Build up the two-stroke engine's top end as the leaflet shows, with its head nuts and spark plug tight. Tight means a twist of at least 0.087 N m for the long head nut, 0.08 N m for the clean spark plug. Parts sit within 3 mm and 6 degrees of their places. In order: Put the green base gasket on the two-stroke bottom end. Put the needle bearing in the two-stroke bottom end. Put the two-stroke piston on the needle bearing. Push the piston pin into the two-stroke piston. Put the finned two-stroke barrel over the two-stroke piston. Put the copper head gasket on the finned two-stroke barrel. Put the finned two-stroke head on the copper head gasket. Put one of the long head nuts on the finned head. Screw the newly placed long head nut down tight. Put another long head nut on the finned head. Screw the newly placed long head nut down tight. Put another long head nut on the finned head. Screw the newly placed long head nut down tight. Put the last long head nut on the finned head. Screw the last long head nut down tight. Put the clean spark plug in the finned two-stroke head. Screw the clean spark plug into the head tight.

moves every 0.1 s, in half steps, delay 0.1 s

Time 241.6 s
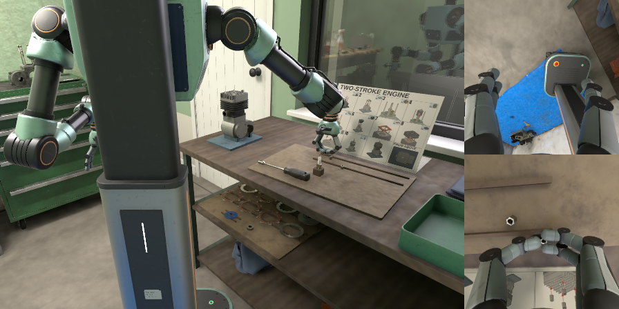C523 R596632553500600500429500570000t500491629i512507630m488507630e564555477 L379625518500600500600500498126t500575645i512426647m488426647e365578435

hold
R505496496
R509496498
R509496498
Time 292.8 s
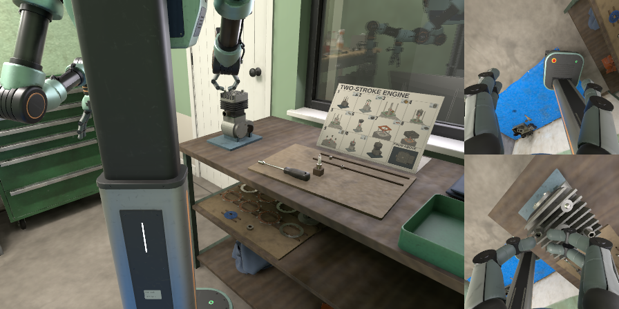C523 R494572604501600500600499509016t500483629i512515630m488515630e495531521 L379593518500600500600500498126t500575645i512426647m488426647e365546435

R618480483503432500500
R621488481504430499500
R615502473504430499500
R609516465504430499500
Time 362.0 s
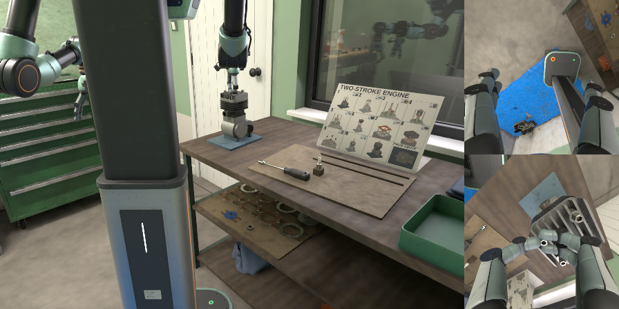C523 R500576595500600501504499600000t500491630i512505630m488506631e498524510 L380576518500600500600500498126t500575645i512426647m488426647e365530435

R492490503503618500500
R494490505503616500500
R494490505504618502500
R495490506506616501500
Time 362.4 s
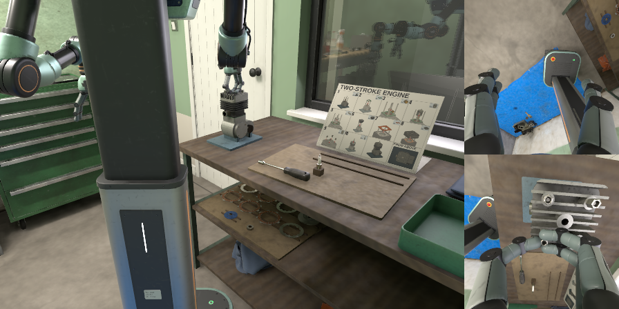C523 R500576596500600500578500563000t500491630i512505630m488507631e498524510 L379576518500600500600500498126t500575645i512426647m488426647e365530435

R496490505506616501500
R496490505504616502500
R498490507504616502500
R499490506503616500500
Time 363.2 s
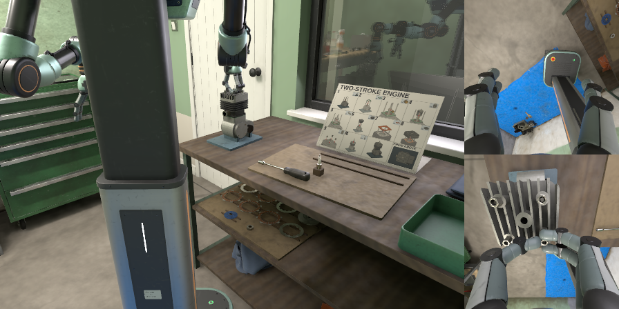C523 R500576597500600501552501414000t500491630i512505630m488507631e498523511 L379576518500600500600500498126t500575645i512426647m488426647e365530435

R497488502504536499500t500496500i500506500m500505500
Rt500494500i500509500m500507500
Rt500494500i500509500m500507500
Ri500507500
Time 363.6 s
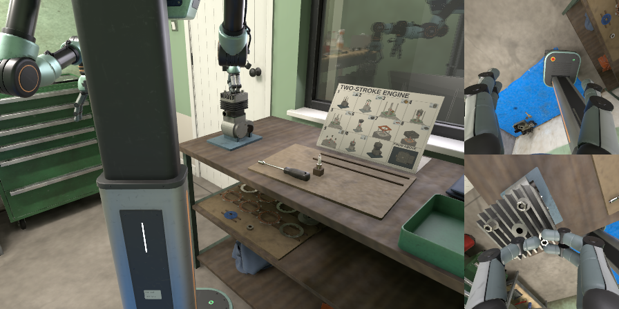C523 R500576597500600501528501404008t500487630i512511630m488512631e498523511 L379576518500600500600500498126t500575645i512426647m488426647e365530435

Ri500503500m500502500
R497488502504500499500i500500501
Ri500499500
R497488502504474499500i500499500
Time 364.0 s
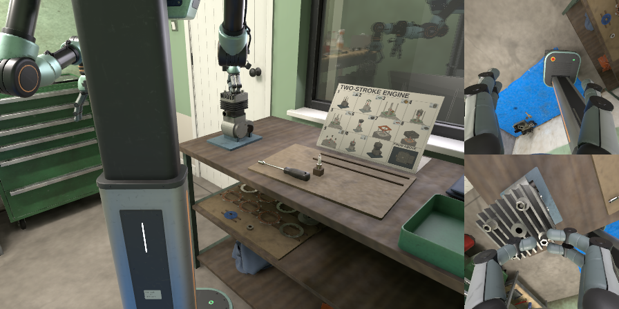C523 R500576597500600500528500404014t500484629i512515631m488515631e498523511 L379576518500600500600500498126t500575645i512426647m488426647e365530435

R496490501504428499500
R494490499504392499500
R496490498503382498500
R496488498503380498500
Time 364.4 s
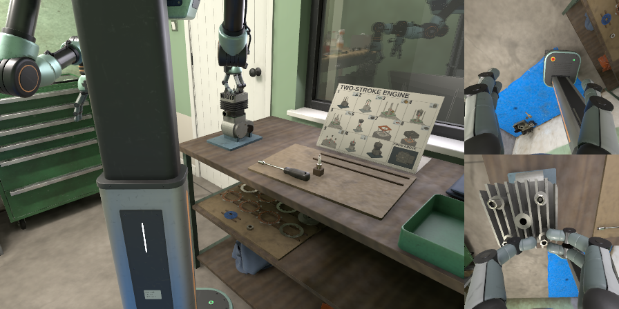C523 R500576597500600500581500441014t500484629i512515631m488515631e498523511 L379576518500600500600500498126t500575645i512426647m488426647e365530435

R494490499504380499500
R496490498504380499500
R499490498503380498500
R500490497503380498500
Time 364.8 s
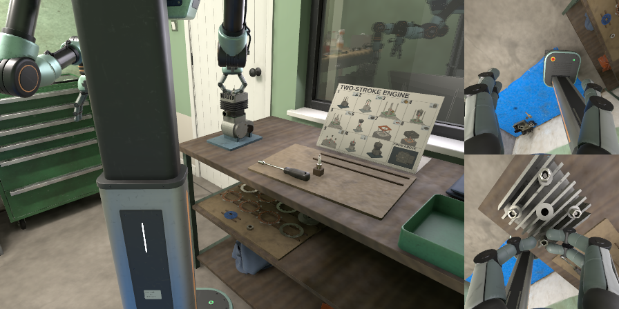C523 R500576596500600500597500524014t500484629i512515631m488515631e498524510 L379576518500600500600500498126t500575645i512426647m488426647e365530435

R499490498504380499500
R502490499504380499500
R503490500503380498500
R502492503503380498500
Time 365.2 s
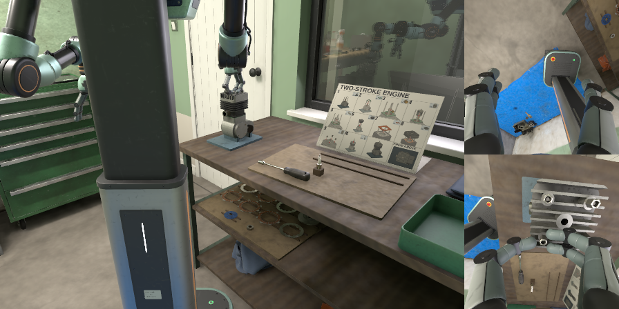C523 R500576595500600500544500590014t500484629i512515631m488515631e498524510 L379576518500600500600500498126t500575645i512426647m488426647e365530435

R501490504503380498500
R500488507506382498500
R500488507506380498500
R498488507505380496500
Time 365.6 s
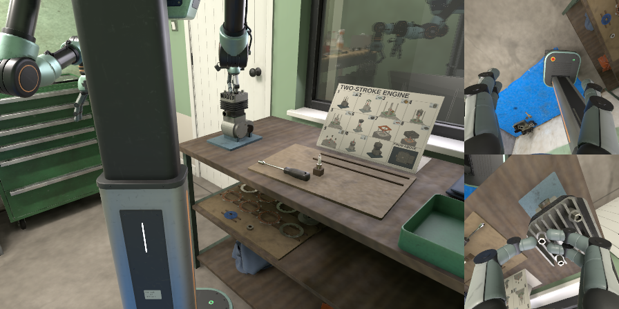C523 R501576596500600501459499591014t500484629i512515631m488515631e499524510 L379576518500600500600500498126t500575645i512426647m488426647e365530435

R496488508503382498500
R492488509503378498500
R492486509505378496500
R492486506506378498500
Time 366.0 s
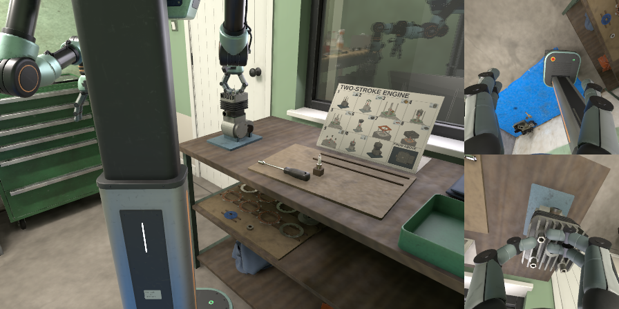C523 R501576598500600501404500528014t500484629i512515631m488515631e498523512 L379576518500600500600500498126t500575645i512426647m488426647e365530435

R492486503504380499500
R491488502503380498500
R490488500505380496500
R492488499506382498500
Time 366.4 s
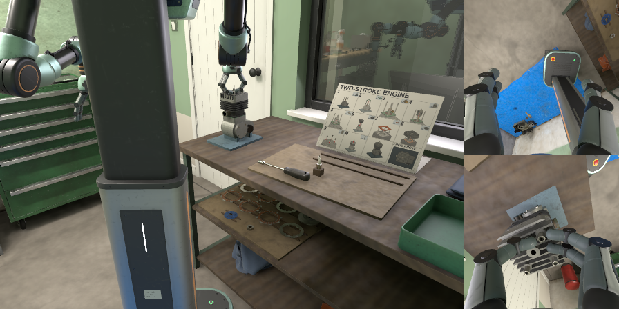C523 R500576597500600500417500444014t500484629i512515631m488515631e497523512 L379576518500600500600500498126t500575645i512426647m488426647e365530435

R492488496504380499500
R493490498503400498500t500505500i500495500m500495500
R494490499504444499500
R496490501504478499500i500495500m500495500
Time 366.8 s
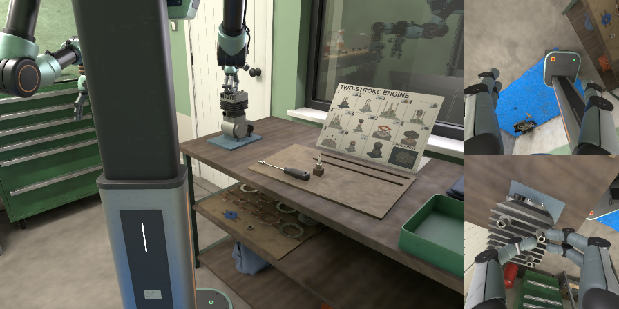C523 R499576597500600501469501405008t500487629i512512631m488512631e497523511 L379576518500600500600500498126t500575645i512426647m488426647e365530435

Rt500504500i500499500m500495500
Rt500498500m500495500
Rm500495500
Rt500503498i500496498m500498499
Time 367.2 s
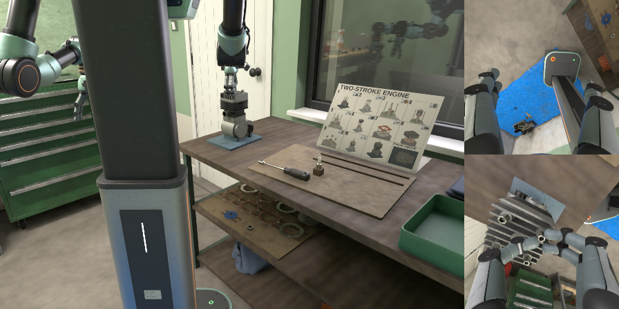C523 R499576597500600501472501404005t500487630i512511631m488506631e497523511 L379576518500600500600500498126t500575645i512426647m488426647e365530435

Rt500511493i500490494m500494495
Rt500512492i500490494m500494494
Rt500508495i500492496m500497498
R497490500t500508495i500490496m500499500
hold
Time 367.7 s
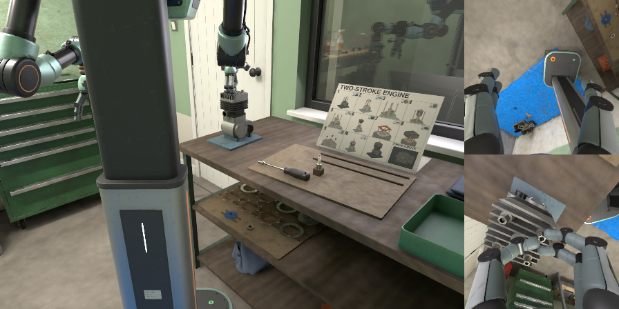C523 R499576597500600501472501404000t500489629i512511631m488501627e497524511 L379576518500600500600500498126t500575645i512426647m488426647e365530435

Rt500509495
hold
R497492500504506499500
R497492502503546500500t500511493i500488494m500498499
R498490504504592502500t500512491i500487492m500497498
R501490504504616502500t500514490i500485491m500495497
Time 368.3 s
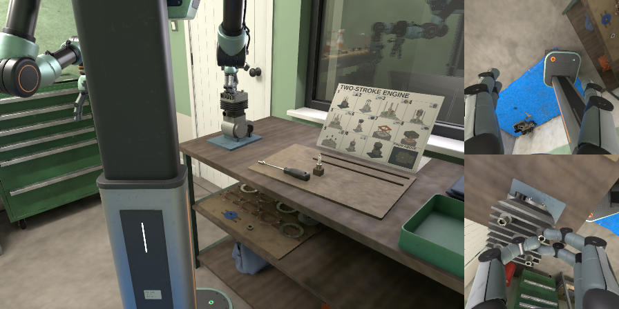C523 R499576597500600500452500412000t500490629i512511631m488501627e497523511 L379576518500600500600500498126t500575645i512426647m488426647e365530434

R502490503506622501500t500515489i500484491m500494497
R501488502504618502500t500517487i500482489m500494496
R501488502504620502500m500494496
R500488500504622502500t500519486i500481488m500493495
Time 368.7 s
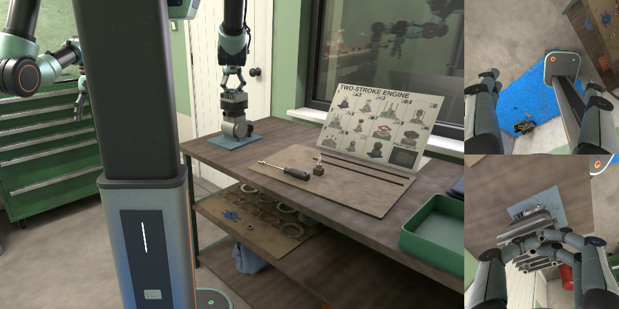C523 R500576598500600501402500480000t500490629i512511631m488499626e498523512 L380576518500600500600500498126t500575645i512426647m488426647e365530434

R500488497506622501500
R500488497506622501500
R498490497504620502500
R496490495504622502500
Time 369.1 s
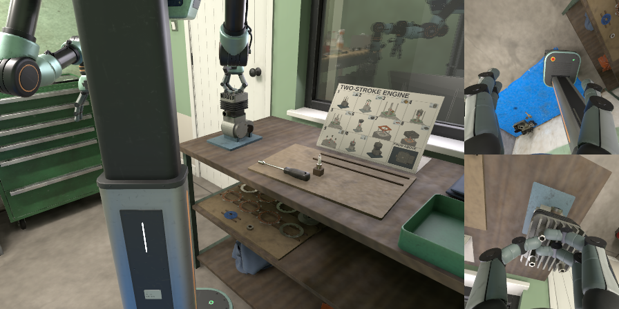C523 R502576597501600500422500563000t500491629i512511631m488498626e499523512 L380576518500600500600500498126t500575645i512426647m488426647e365530434

R495490496506620501500
R495492496506620501500
R492492496506620501500
R492492496504622502500
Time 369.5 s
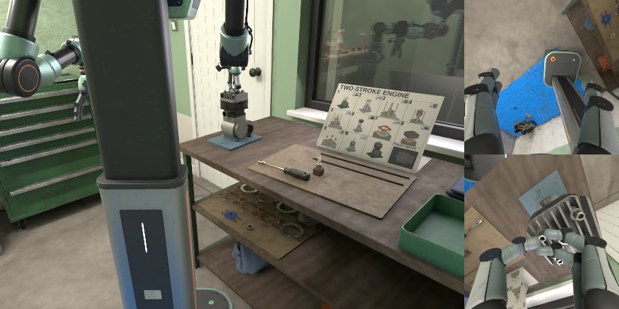C523 R502576596501600500498500600000t500491629i512512631m488498626e499524510 L380576518500600500600500498126t500575645i512426647m488426647e365530434

R490492497504620502500
R490494497504620502500
R489494498506620501500
R490494500504618499500
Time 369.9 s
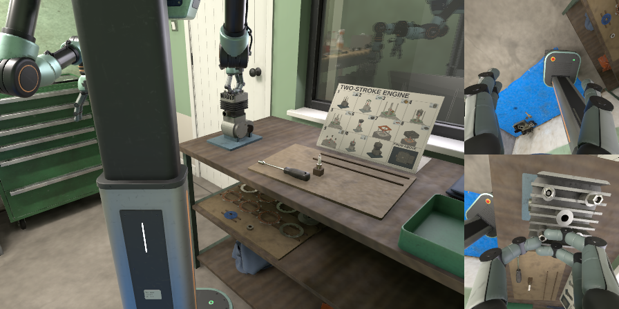C523 R501576595500600500575500567000t500491629i512512631m488498626e499525509 L379576518500600500600500498126t500575645i512426647m488426647e365530435

R490494500503622500500
R491494502504620502500
R491494502504622502500
R492494503503620500500
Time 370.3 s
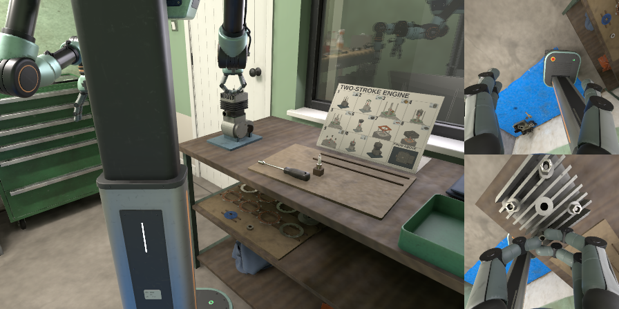C523 R500576594500600501599500486000t500491629i512512632m488498626e498525509 L379576518500600500600500498126t500575645i512426647m488426647e365530435

R492494503503622500500
R494494505503620500500
R495494504504612502500t500514491i500484491m500495497
R497494502504574502500t500505497i500494497m500498499
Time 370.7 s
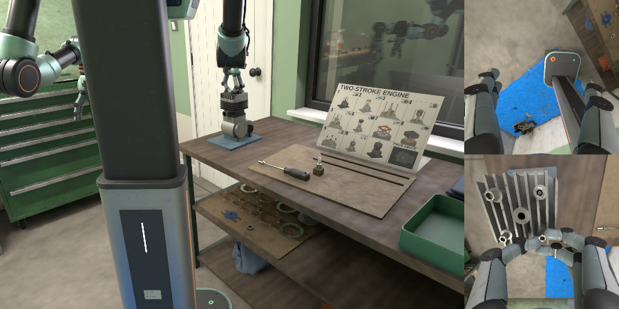C523 R499576596500600501552500414000t500491630i512512632m488498626e497524510 L379576518500600500600500498126t500575645i512426647m488426647e365530435

R497494500503536500500t500499500i500501500m500501500
Rt500498500i500502500m500502500
Rt500497500i500504500m500504500
Rt500496500i500505500m500505500
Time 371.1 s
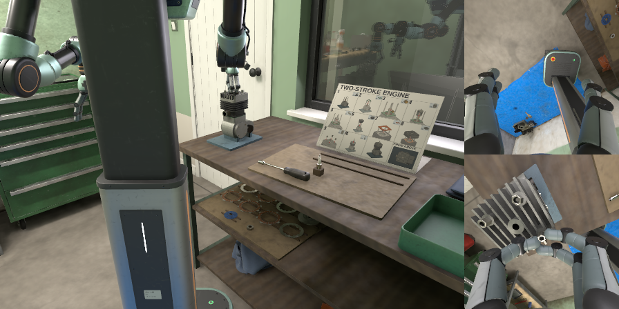C523 R499576596500600501528501404000t500489630i512513632m488500627e497524510 L379576518500600500600500498126t500575645i512426647m488426647e365530435

Rt500494500i500503500m500511502
Ri500500499m500511503
Rt500498500m500509503
R496490501504492499500t500501500m500505502
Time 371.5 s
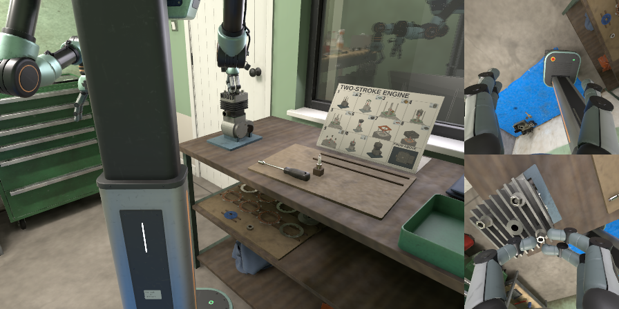C523 R499577595500600500528500404013t500483630i512516631m488510629e497524510 L380576518500600500600500498126t500575645i512426647m488426647e365530435

R497490500504452499500m500503501
R499492498503408498500
R502492496503384498500
R502494496502380499500
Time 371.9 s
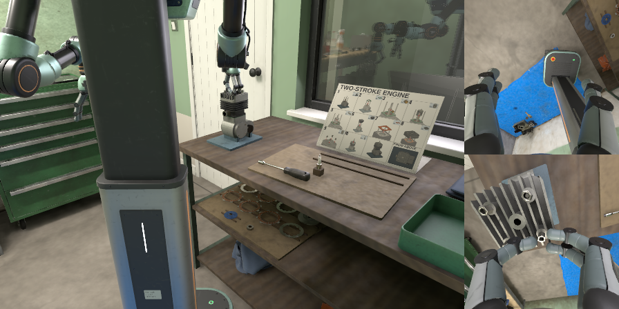C523 R499576595500600501567500425013t500484630i512515631m488514630e497525509 L379576518500600500600500498126t500575645i512426647m488426647e365530435

R502494496502382499500
R502492499503384498500
R503492500503384498500
R504492502503380498500
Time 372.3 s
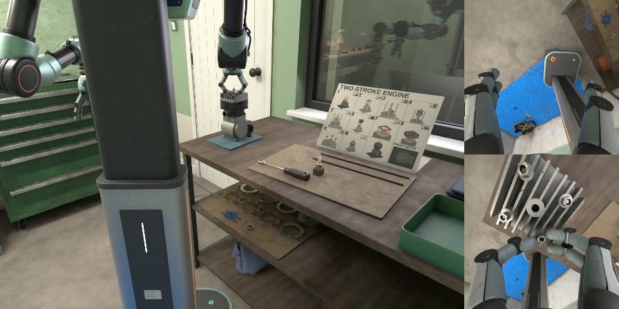C523 R500576595500600501600500501013t500484630i512515631m488514630e498525509 L379576518500600500600500498126t500575645i512426647m488426647e365530435

R502490503503380498500
R502490503503378498500
R501490504503378498500
R499492506503378498500
